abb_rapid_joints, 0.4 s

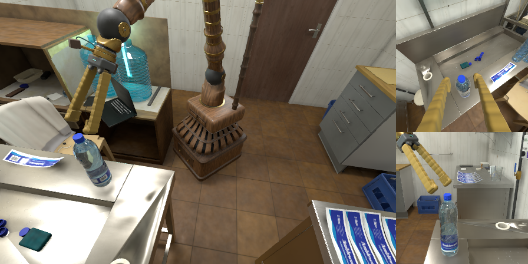R joints -20 16 103 0 21 0, 910 325 315, 61 22 -76, 34 -94 0, 79. Camera 887 900 721, -46 -56 -69, -80 60 5
MoveAbsJ [-20.1,15.6,102.9,-0.4,21.2,0.4], vmax, fine, tool0;
g_MoveTo 79.5;

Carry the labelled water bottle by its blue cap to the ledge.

MoveAbsJ [-20.3,19.2,101.9,-1.0,18.5,1.1], vmax, fine, tool0;
g_MoveTo 42.5;
